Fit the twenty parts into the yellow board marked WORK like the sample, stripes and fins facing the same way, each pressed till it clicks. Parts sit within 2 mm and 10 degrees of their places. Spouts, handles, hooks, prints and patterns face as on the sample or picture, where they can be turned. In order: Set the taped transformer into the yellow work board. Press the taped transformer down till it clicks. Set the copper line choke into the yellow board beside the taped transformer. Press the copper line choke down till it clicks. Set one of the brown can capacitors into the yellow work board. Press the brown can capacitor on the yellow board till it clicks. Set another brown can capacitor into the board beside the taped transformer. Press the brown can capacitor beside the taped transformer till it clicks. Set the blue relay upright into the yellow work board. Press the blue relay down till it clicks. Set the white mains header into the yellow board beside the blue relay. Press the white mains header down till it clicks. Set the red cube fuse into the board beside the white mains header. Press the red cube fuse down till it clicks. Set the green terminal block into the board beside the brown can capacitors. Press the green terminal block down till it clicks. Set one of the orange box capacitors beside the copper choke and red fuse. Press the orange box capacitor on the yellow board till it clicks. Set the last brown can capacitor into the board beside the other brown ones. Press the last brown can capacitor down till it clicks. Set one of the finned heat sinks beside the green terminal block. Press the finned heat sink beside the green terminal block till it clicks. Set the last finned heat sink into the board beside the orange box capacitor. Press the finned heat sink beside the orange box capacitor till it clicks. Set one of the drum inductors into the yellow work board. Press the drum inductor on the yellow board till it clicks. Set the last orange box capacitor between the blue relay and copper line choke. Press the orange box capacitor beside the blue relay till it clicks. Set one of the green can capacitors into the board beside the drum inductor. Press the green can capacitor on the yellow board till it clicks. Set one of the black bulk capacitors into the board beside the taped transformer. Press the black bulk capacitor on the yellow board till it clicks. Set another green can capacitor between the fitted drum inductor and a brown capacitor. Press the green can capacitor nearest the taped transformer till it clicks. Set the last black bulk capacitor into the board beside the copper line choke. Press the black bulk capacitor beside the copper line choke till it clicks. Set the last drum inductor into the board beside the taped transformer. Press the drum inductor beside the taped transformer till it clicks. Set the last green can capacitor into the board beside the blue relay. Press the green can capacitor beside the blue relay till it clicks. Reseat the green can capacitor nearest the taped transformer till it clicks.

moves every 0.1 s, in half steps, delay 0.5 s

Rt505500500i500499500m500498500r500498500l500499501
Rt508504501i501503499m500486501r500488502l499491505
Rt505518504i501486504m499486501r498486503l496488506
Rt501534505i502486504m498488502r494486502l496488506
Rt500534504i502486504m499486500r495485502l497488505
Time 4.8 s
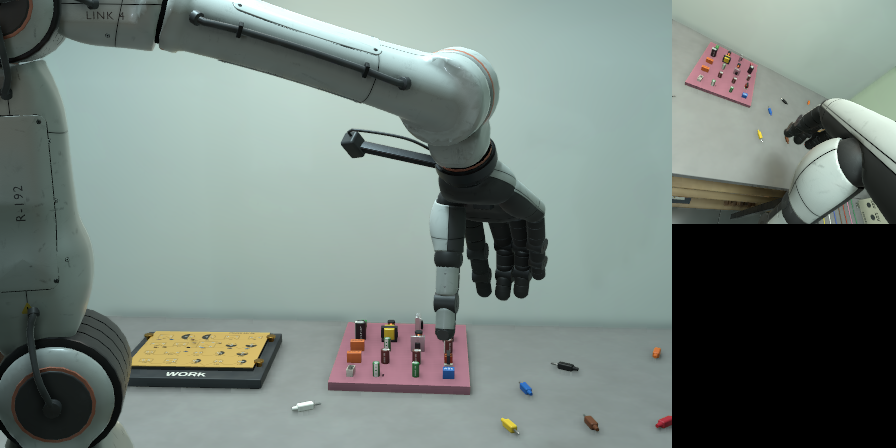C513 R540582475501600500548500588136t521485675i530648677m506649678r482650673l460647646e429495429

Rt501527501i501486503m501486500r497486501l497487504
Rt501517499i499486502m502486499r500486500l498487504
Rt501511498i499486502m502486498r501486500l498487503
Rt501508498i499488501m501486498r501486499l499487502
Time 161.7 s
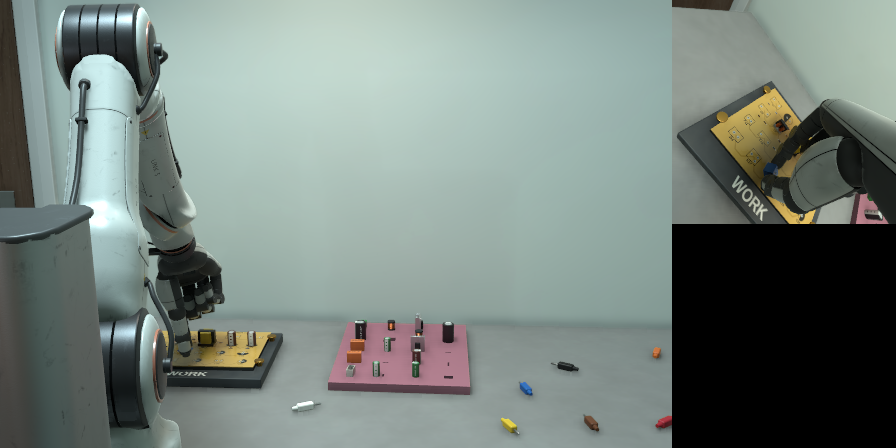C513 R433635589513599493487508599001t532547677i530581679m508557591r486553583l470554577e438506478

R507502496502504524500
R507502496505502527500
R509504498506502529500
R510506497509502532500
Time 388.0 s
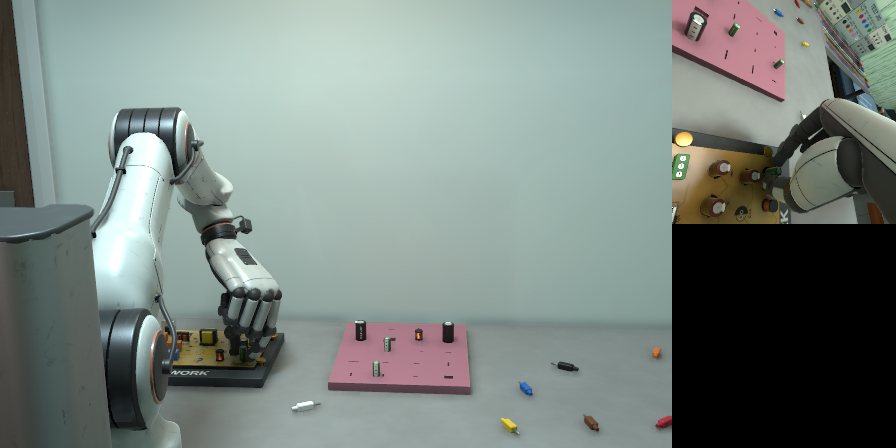C513 R457637585479597486580509441002t530547677i530584678m508557591r486553583l470554577e440537511

R504480489510502484500
R510488484513502478500
R513496481513500478500
R510500484512500480500
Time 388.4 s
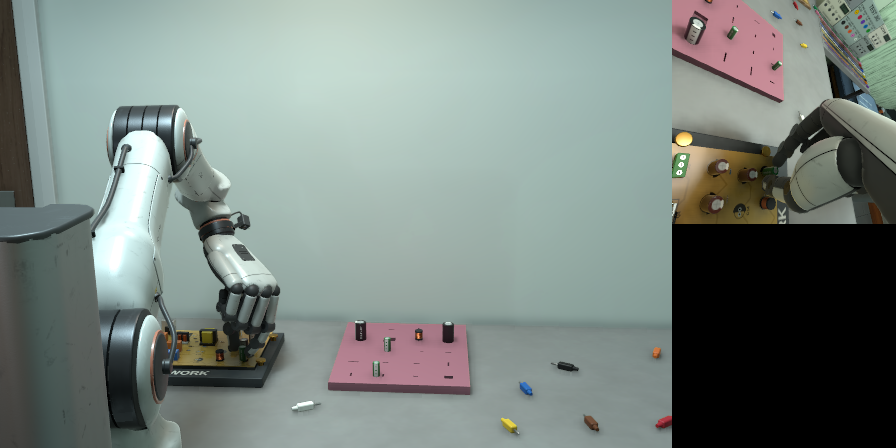C513 R456634585480597488580509441002t530547677i530584678m508557591r486553583l470554577e439534509

R505504491507502486500
R502506496
R502510499
R500514497
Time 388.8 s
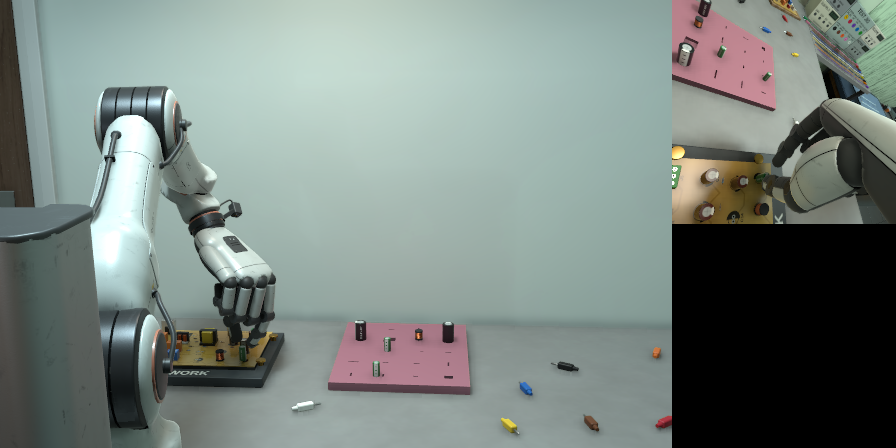C513 R458631583493600497581504441002t530547677i530584678m508557591r486553583l470554577e436527504

R499518496t499500500
R499524496t499498500
R499532496t499496501
R498538494t499493502
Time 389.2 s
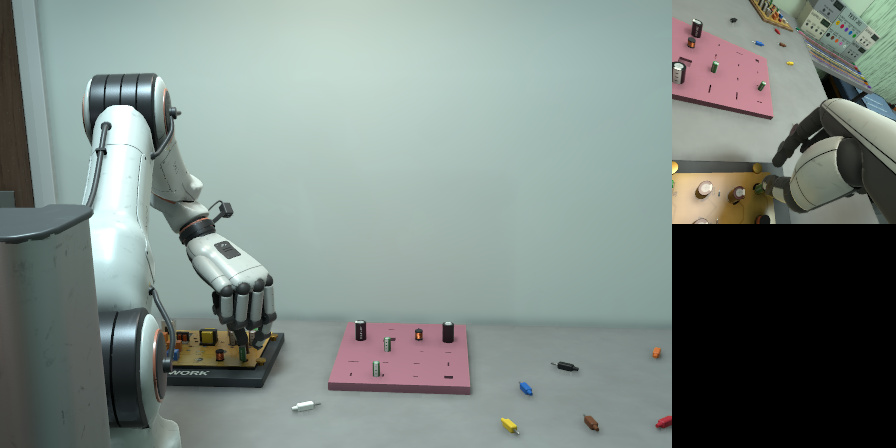C513 R459632582501600501580500440002t530547677i530584678m508557591r486553583l470554577e435526503

R499538493t500489503
Rt500485504
Rt500484505
R501538492
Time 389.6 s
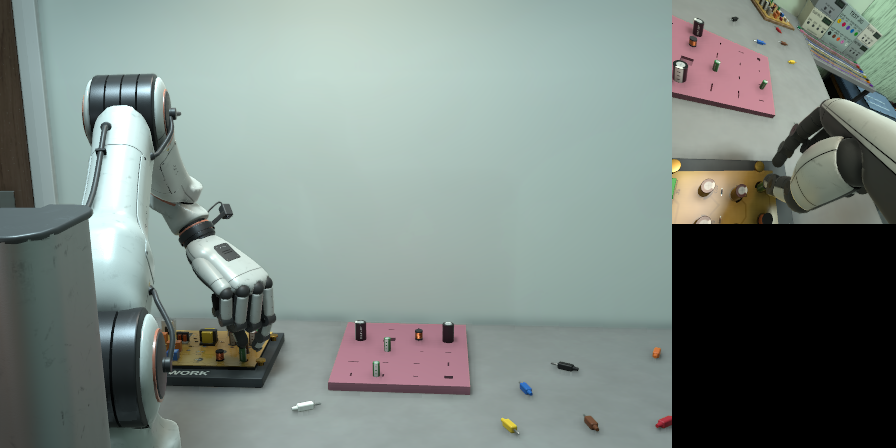C513 R459633583501600503580501440000t529551676i530584678m508557591r486553583l470554577e435526503

R501536492t499483505
R499526493t499479504
R502512493492498499500t499476504
R516494500492492499500t499474503
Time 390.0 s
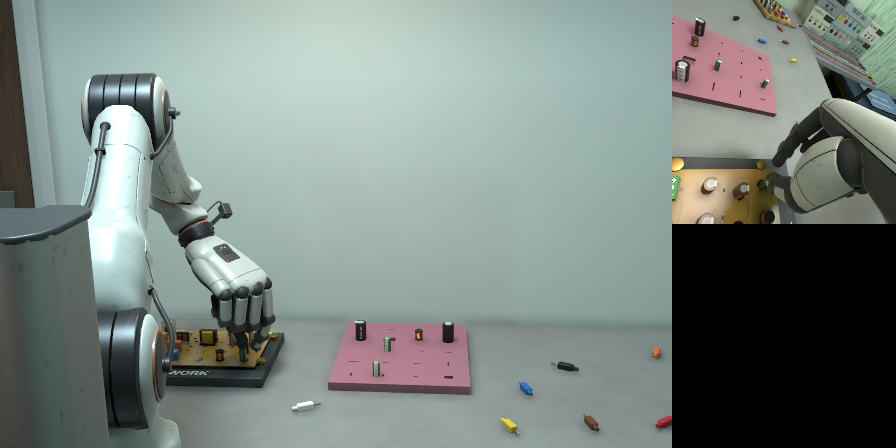C513 R459633583500600504580502440000t528552675i530584678m508557591r486553583l470554577e435526503

R533476509492482499500t499476502
R562466518493470501500t501501499
R587466523494460502500t502516498
R601478525491456502500t502519497
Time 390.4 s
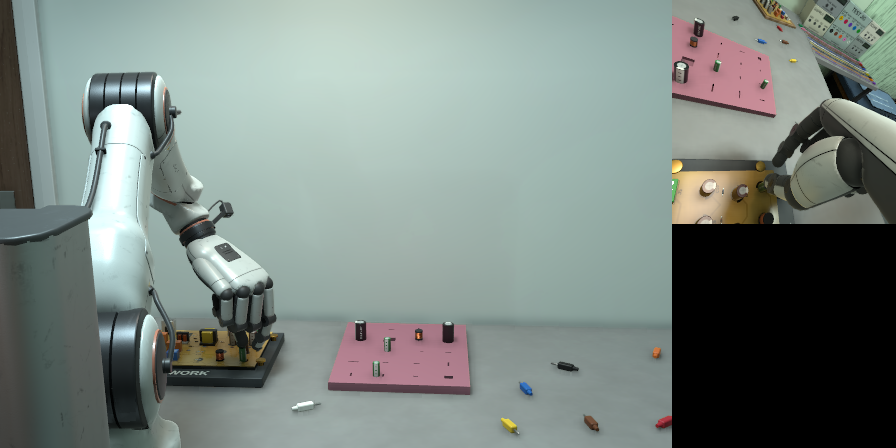C513 R459633583500600503580502440000t529549678i530584678m508557591r486553583l470554577e435526502

R601486527493454501500t501514498
R603492529494452500500
R603492529494452500500
R603494529493452498500
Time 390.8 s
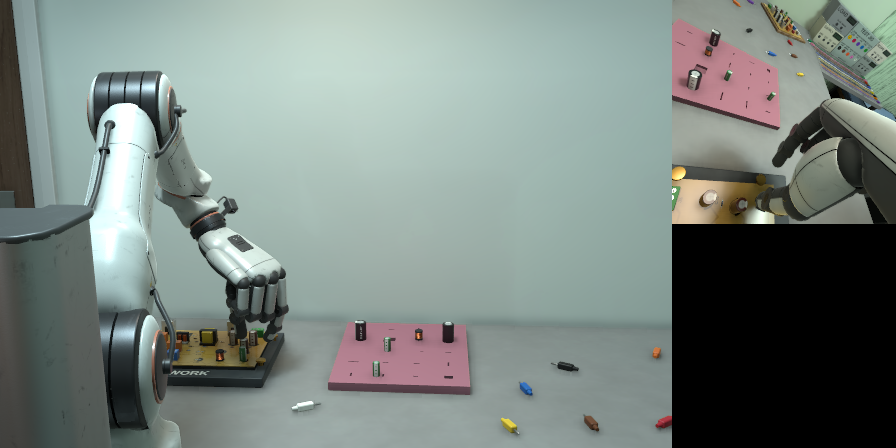C513 R469628585499600498589500455020t528529680i530584678m508557591r486553583l470554577e440524501

R604494530495450497500
R603494529495452497500
R601494527496452495500
R603496529496452495500
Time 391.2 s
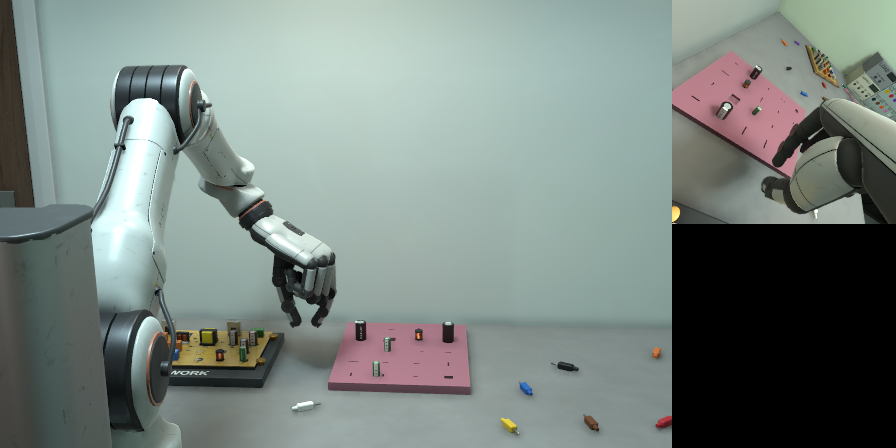C513 R491625591500600490599499489003t530547677i530584678m508557591r486553583l470554577e448523500

R600496529496452495500
R596498527498454494500
R594502525499456496500
R583504522500460494500
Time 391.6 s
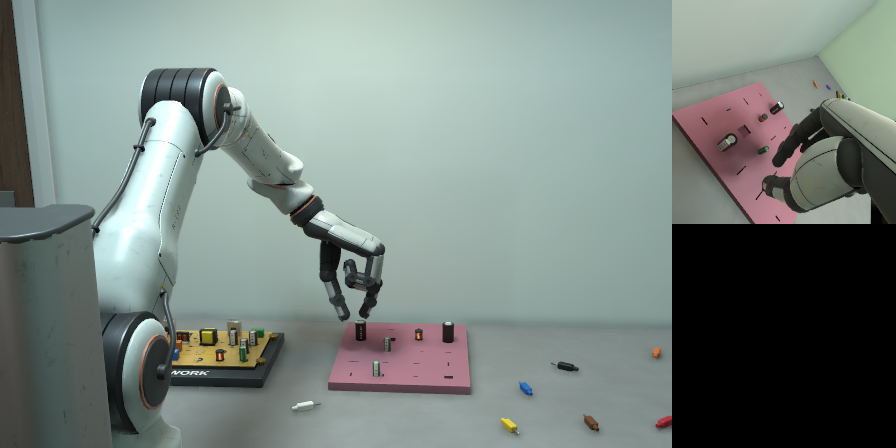C513 R514624598505599484597499526003t530547677i530584678m508557591r486553583l470554577e457525500

R572510518500466494500
R554516515502474496500
R542518512502480496500
R524518506503488497500
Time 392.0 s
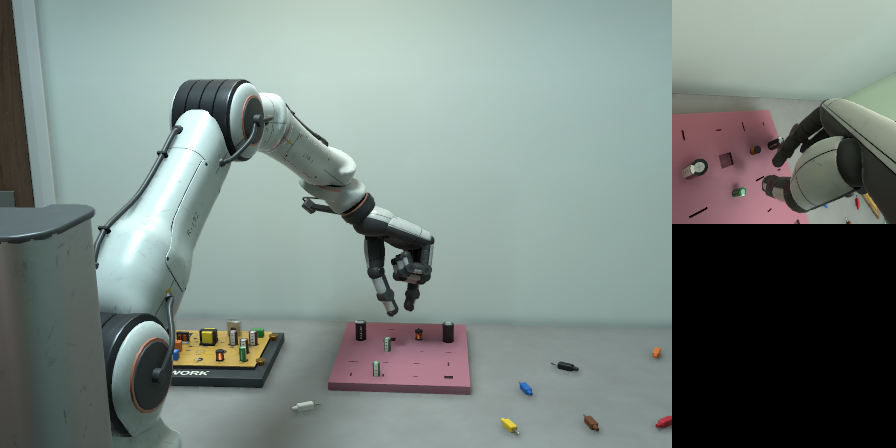C513 R536624604514597482581499558003t530547677i530584678m508557591r486553583l470554577e467530501

R511516501503494497500
R503508500
hold
hold
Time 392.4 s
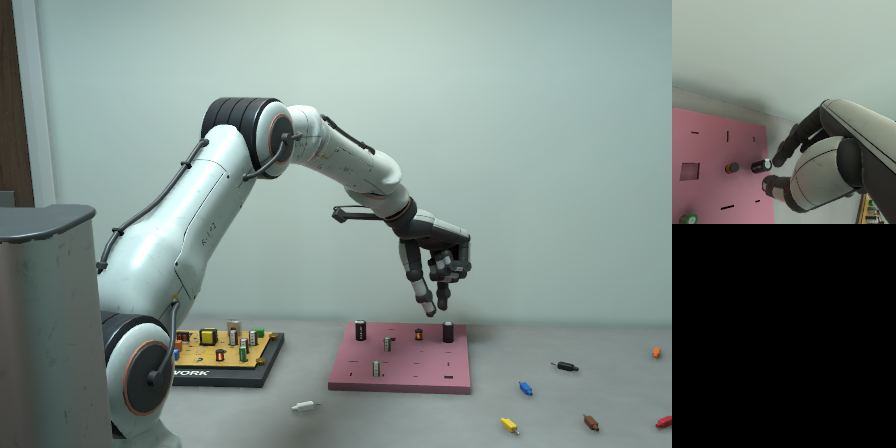C513 R551627608521596484566498575003t530547677i530584678m508557591r486553583l470554577e474536502

hold
hold
hold
R496498498
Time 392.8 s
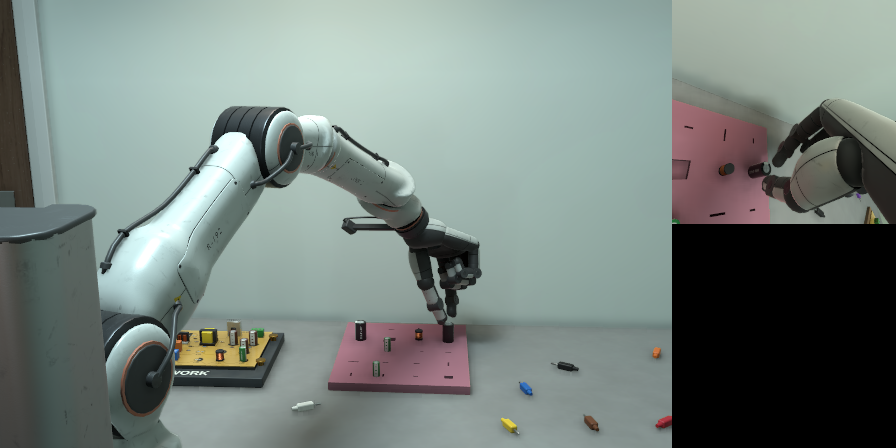C513 R554630609523596486562497578003t530547677i530584678m508557591r486553583l470554577e475537502

hold
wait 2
R499498498t500495500i500505501
hold
Ri500504500
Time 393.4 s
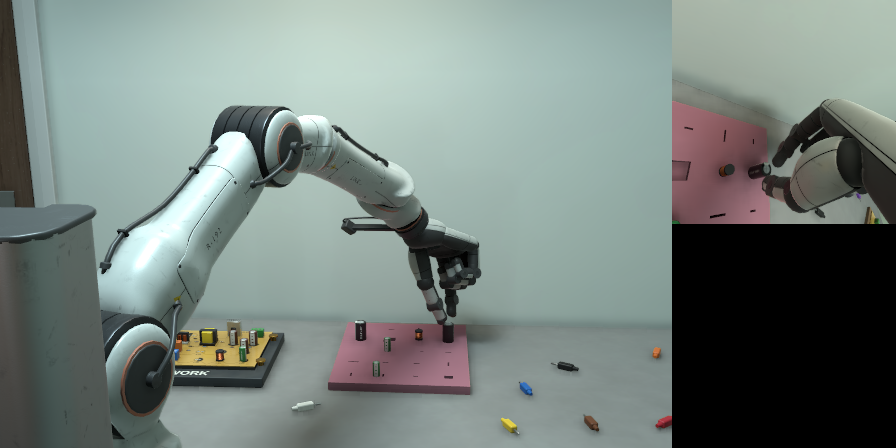C513 R553630609523596486562497578003t530547677i530584678m508557591r486553583l470554577e475537502

hold
hold
Ri500501500
hold
hold
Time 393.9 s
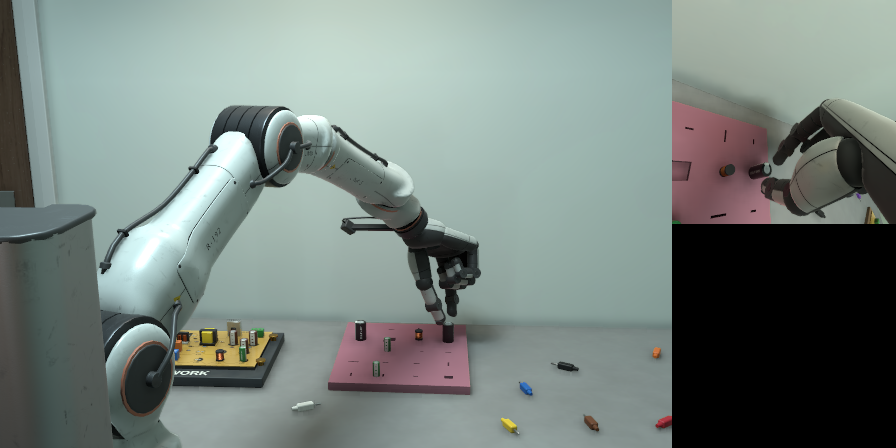C513 R553630609523596486562497578010t530542677i530589678m508557591r486553583l470554577e475537502

hold
R503504503
R505512506501500502500
R504522505
R501528502
R499524498
R499514498
hold
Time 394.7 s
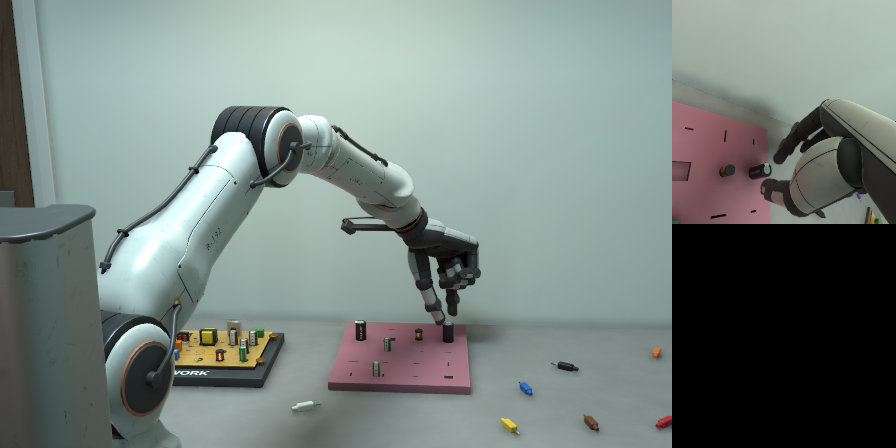C513 R554631610523596486562497578010t530542677i530590678m508557591r486553583l470554577e476538503

R499500498
hold
hold
Rt500505500i501498500
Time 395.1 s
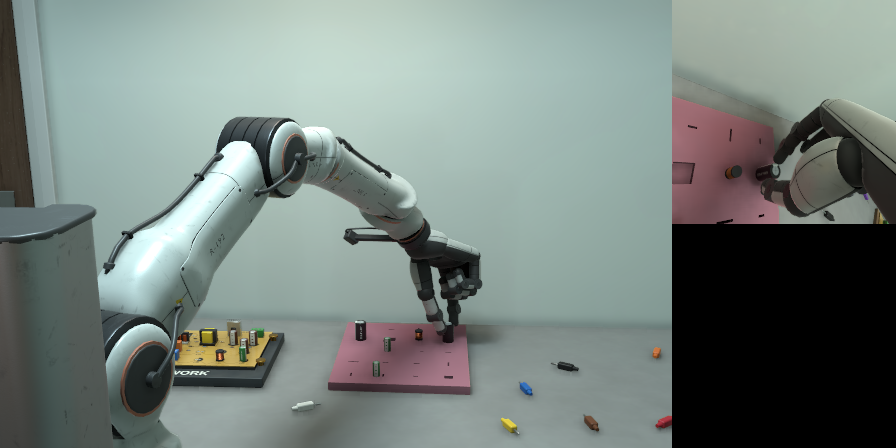C513 R554636611522597486562497578010t530542677i530590678m508557591r486553583l470554577e476541504

hold
Ri501498500
Ri500498500
hold
Rt501501500i499498500
Rt501500500i499498500
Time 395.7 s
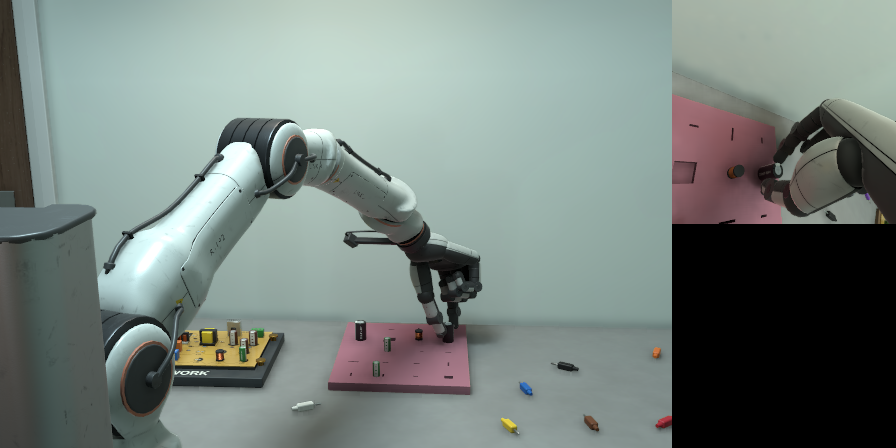C513 R554637611522597486562497578008t530544677i530589678m508557591r486553583l470554577e476541504

hold
Rt501499500i500498500
hold
Rt501499500
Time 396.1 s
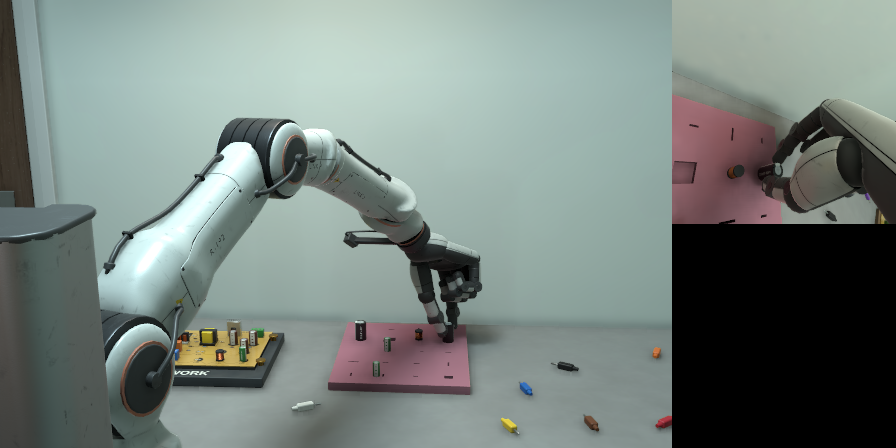C513 R554637611522597486562497578005t530546678i531588678m508557591r486553583l470554577e476541504

hold
hold
Rt499503499i500498500
Rt498503499
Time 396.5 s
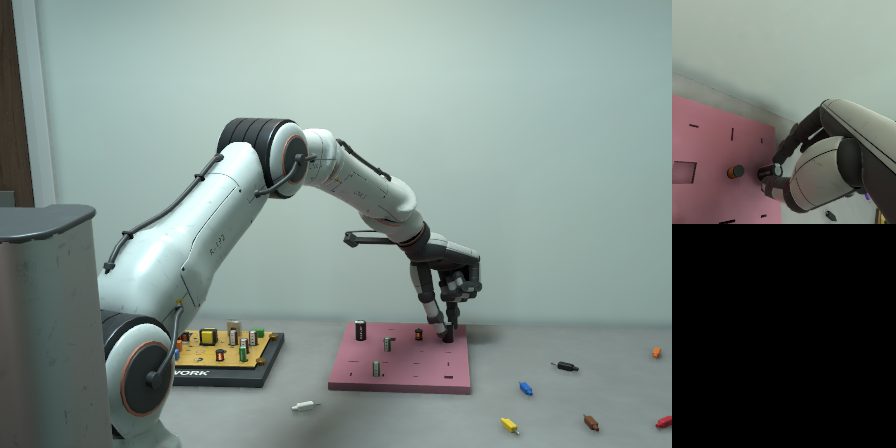C513 R554637611522597486562497578006t531545678i530587679m508557591r486553583l470554577e476541504

Rt498504499
Rt500505499
Rt502506499
Rt502507499
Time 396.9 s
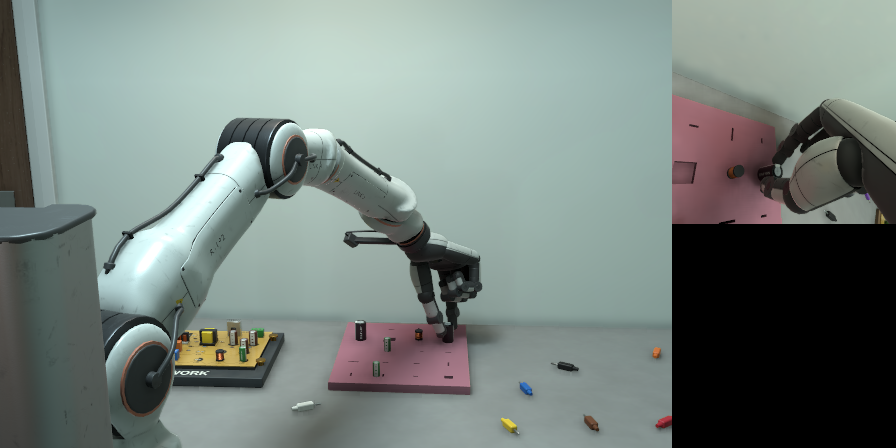C513 R554637611522597486562497578006t531544678i530586679m508557591r486553583l470554577e476541504

hold
hold
hold
R499492498
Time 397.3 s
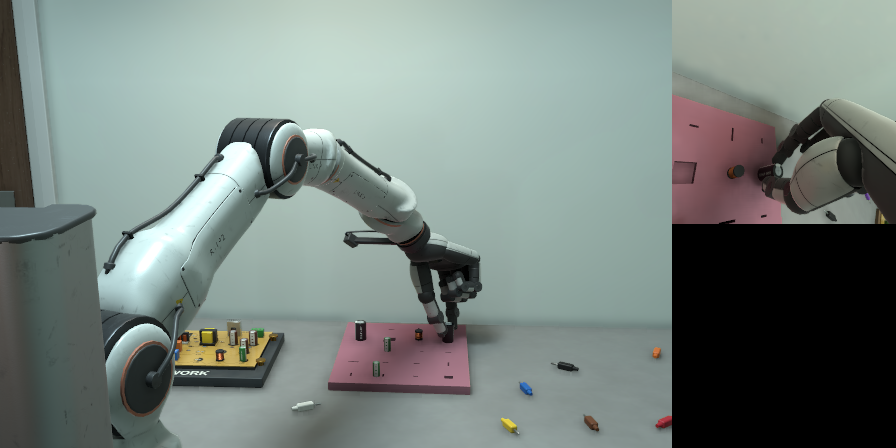C513 R554637611522597486562497578004t530547677i530586679m508557591r486553583l470554577e476541504

R499484498
R499476498
R499472498
R499480498
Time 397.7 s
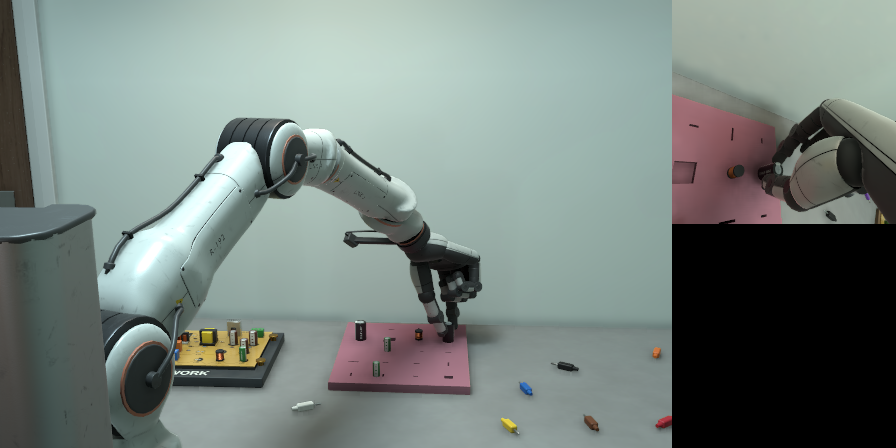C513 R554637611522597486562497578003t531548677i531588680m508557591r486553583l470554577e476541504

hold
hold
hold
hold
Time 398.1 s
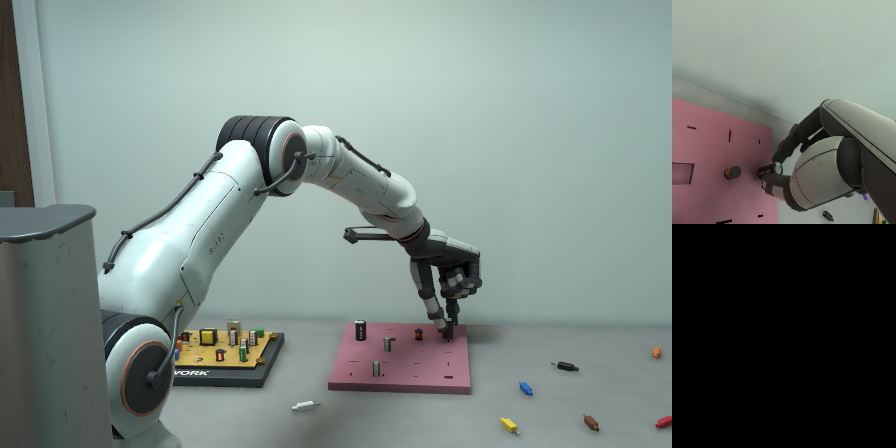C513 R554634611522597486562497578003t531549677i531588680m508557591r486553583l470554577e476539504

hold
hold
hold
hold
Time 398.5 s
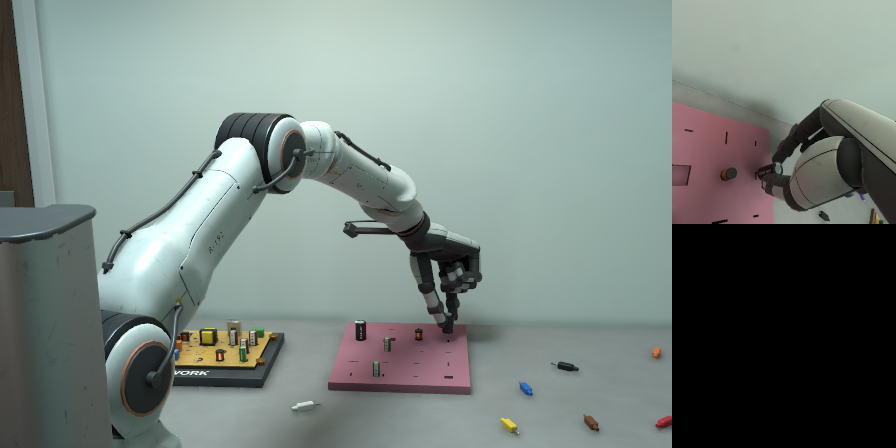C513 R554632611522597486562497578003t531549677i531588680m508557591r486553583l470554577e476539503

R493484498500498500500
R483472499500494500500
R459466501500484500500
R436470501500474500500
R414472504502464499500
R400478503500458500500
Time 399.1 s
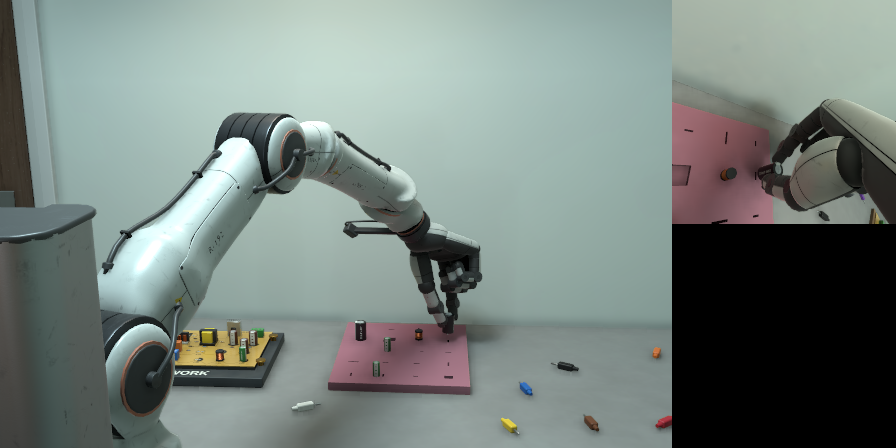C513 R554632611522597486562497578003t531549677i531588680m508557591r486553583l470554577e476539503

R390484503501456502500
R386488504501454502500
R390492503500454503500
R396494504500456503500
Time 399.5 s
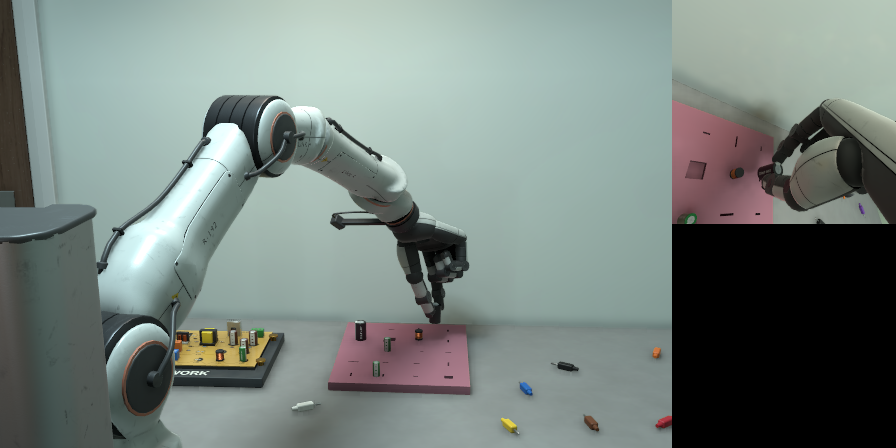C513 R544626612525596490550496587003t531549677i531588680m508557591r486553583l470554577e470529498

R399494504501458504500
R398494502501456504500
R395492505501454504500
R390492506501454504500
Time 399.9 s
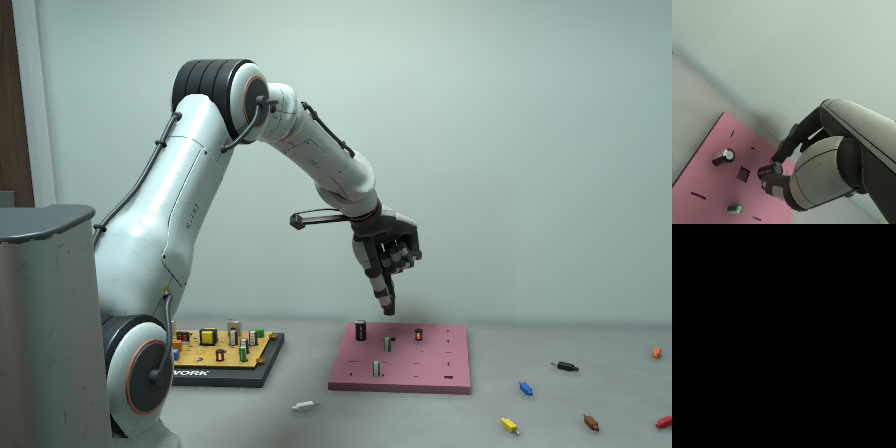C513 R520622613528596499517495598003t531549677i531588680m508557591r486553583l470554577e463519492

R390492506501454504500
R392494505501454504500
R390494506501452504500
R390494506500452503500
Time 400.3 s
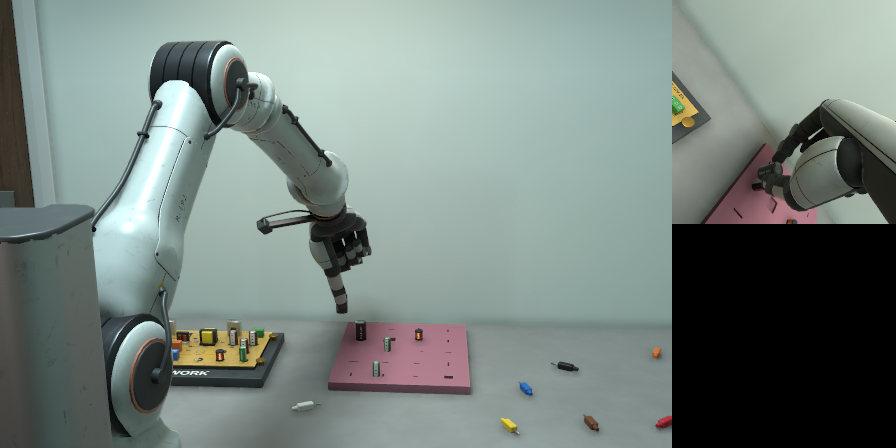C513 R498622615527596509484496599003t531549677i531588680m508557591r486553583l470554577e458515489

R390498506498452504500
R393502506500454506500
R406512506501458504500
R419520506501464504500
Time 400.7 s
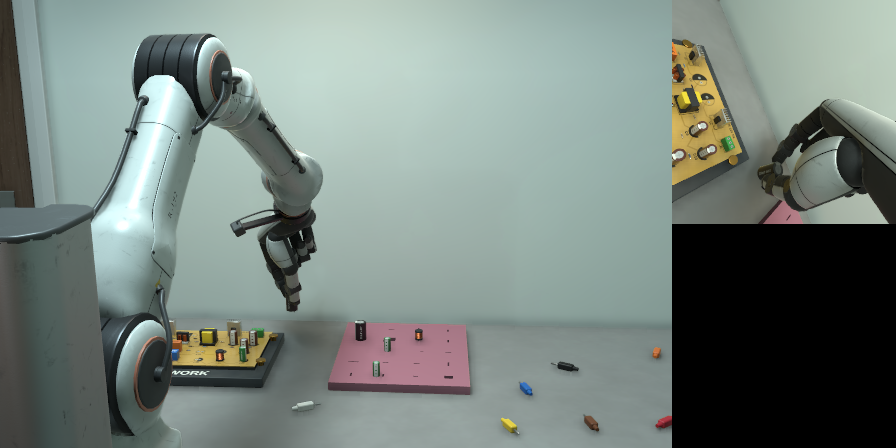C513 R473620617522596518452495587003t531549677i531588680m508557591r486553583l470554577e454514489

R443534503500474503500
R472542500500486503500
R492542496
R499530498
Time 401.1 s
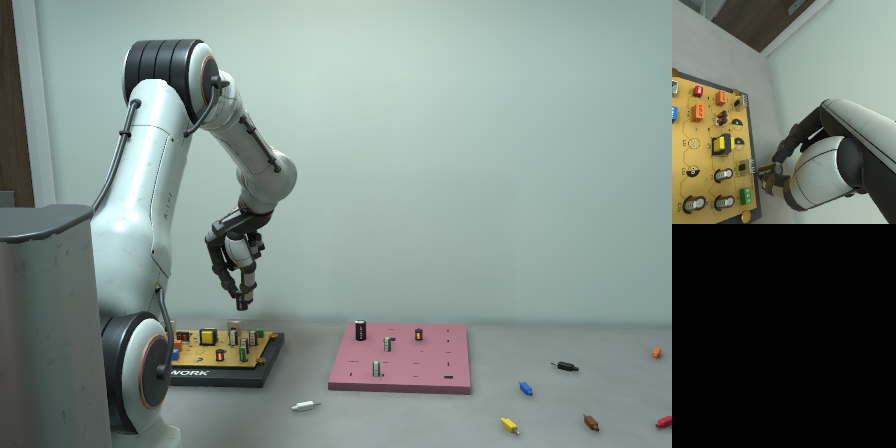C513 R450621619515596524425495566003t531549677i531588680m508557591r486553583l470554577e450517494

R502514499
R502504499
hold
hold
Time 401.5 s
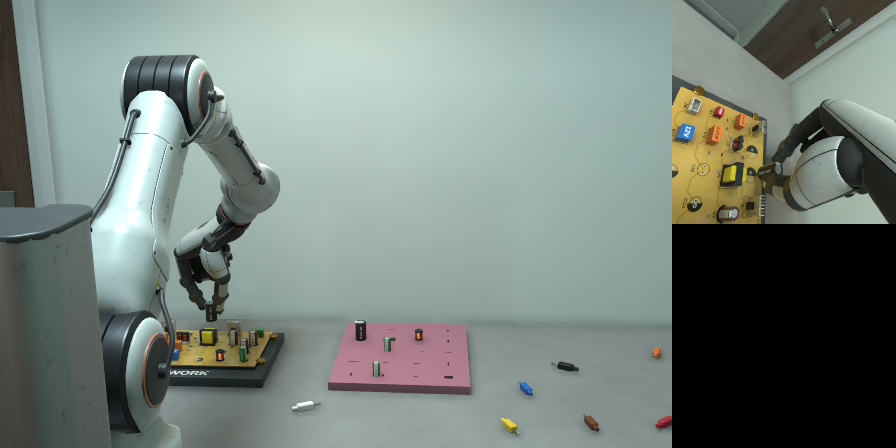C513 R439628620510596526415495553003t531549677i531588680m508557591r486553583l470554577e449522499

hold
hold
R503498497
hold
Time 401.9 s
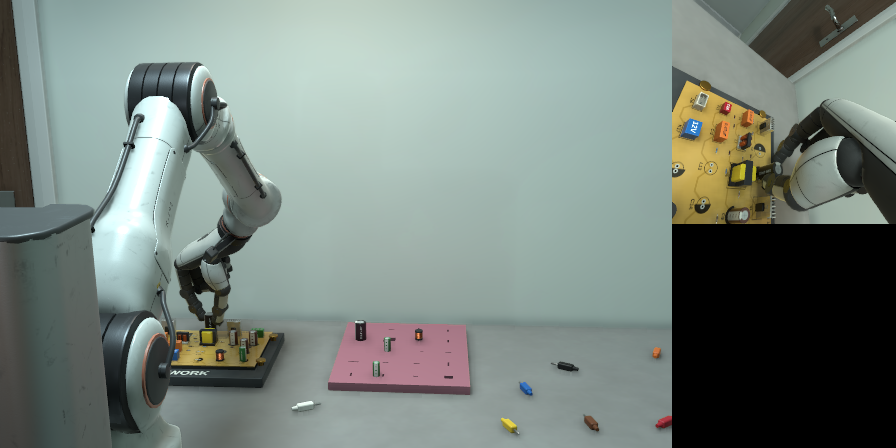C513 R439632620509596526415494553003t531549677i531588680m508557591r486553583l470554577e450523499

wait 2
R500500497501500502500
R502502496
R502504496501500502500
R500504497
R502504499
R502502499
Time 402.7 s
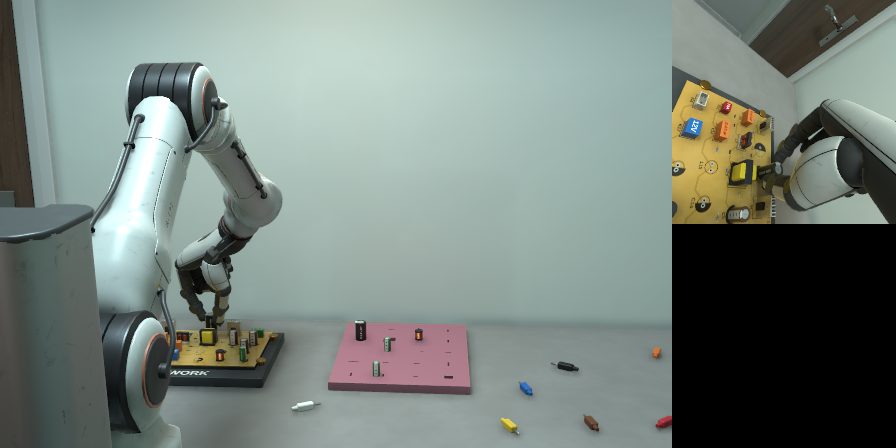C513 R439632620509596526415494553003t531549677i531588680m508557591r486553583l470554577e450523499

hold
hold
R500498497
R500494497
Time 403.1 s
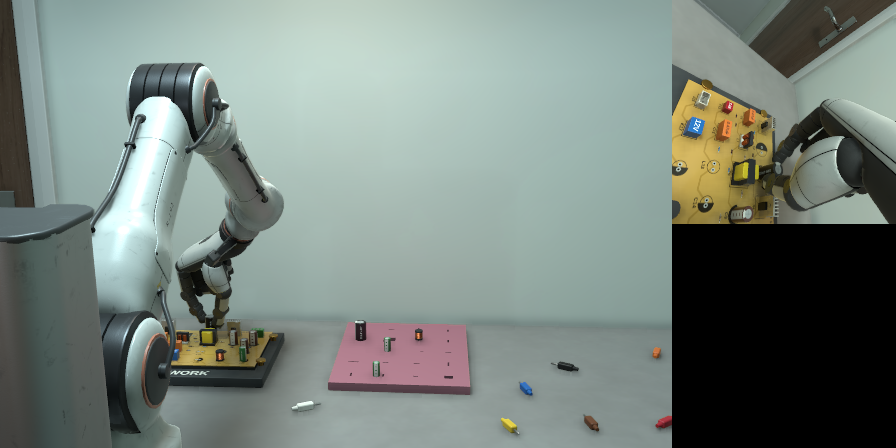C513 R439633619508596526415493553003t531549677i531588680m508557591r486553583l470554577e450523500

R499494498501496502500
R500496500500492503500
R502500499498494501500
R502500499500496500500
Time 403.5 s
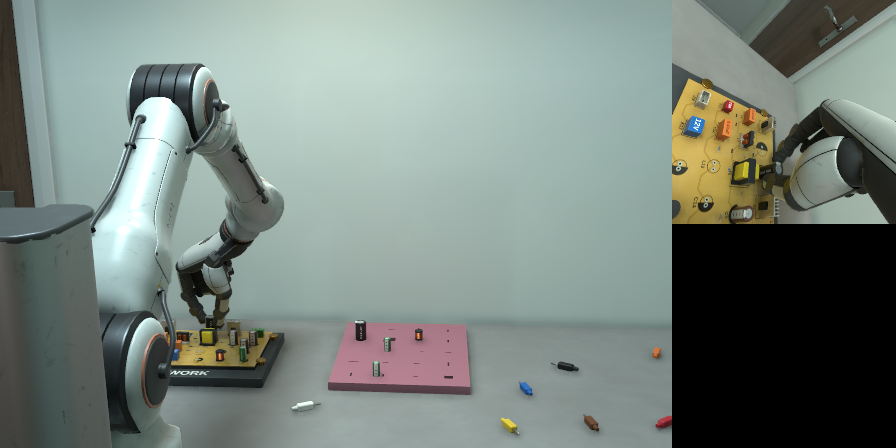C513 R439633619508596527415493553003t531549677i531588680m508557591r486553583l470554577e450523500

R499500498
hold
hold
R500498497
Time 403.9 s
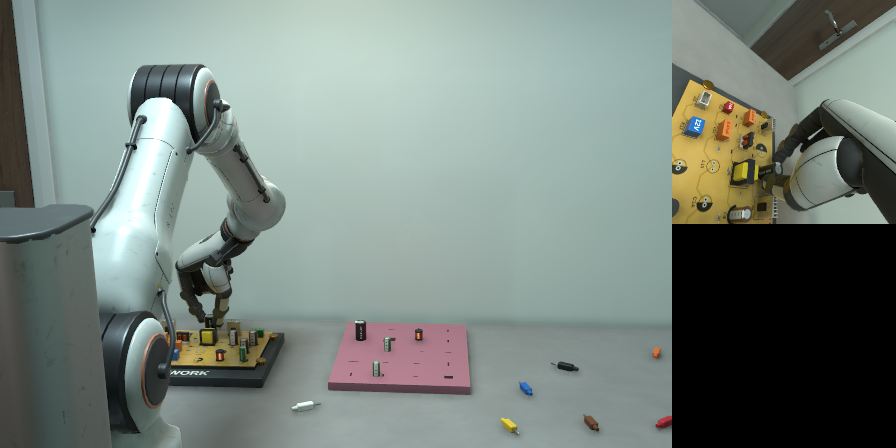C513 R439633619507596526414492550003t531549677i531588680m508557591r486553583l470554577e451524500

R500494497
R500494497498504501500
R502496499497506500500
hold
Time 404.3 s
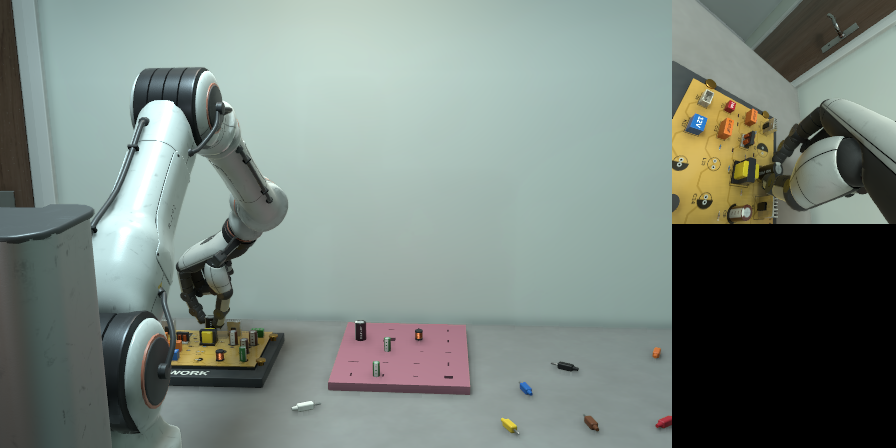C513 R439633620506596527413492549003t531549677i531588680m508557591r486553583l470554577e451524501

R500500500
R500502497
hold
hold
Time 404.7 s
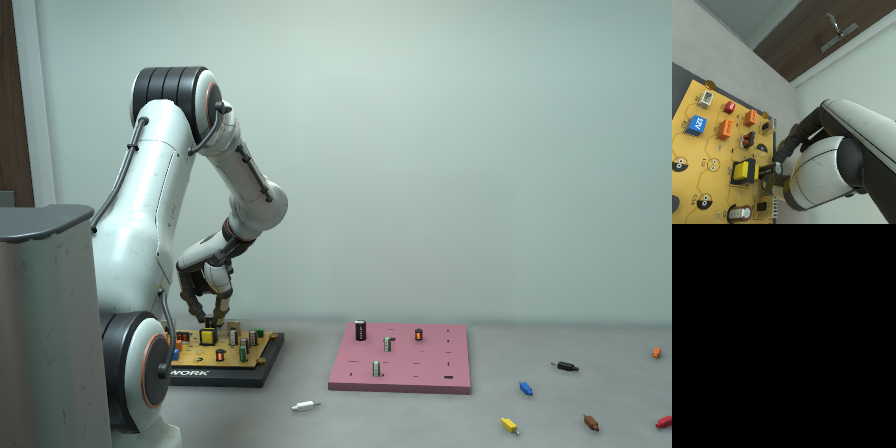C513 R439633619506596526414492550003t531549677i531588680m508557591r486553583l470554577e451524500

R502500499
hold
hold
R502498499
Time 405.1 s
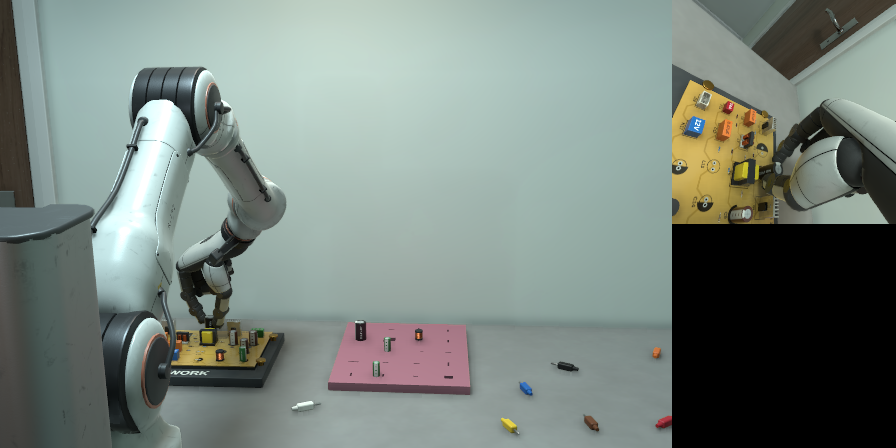C513 R439633619507597525414493551003t531549677i531588680m508557591r486553583l470554577e450524500

R502494499
R502494499498504501500
R502496499496506501500
hold
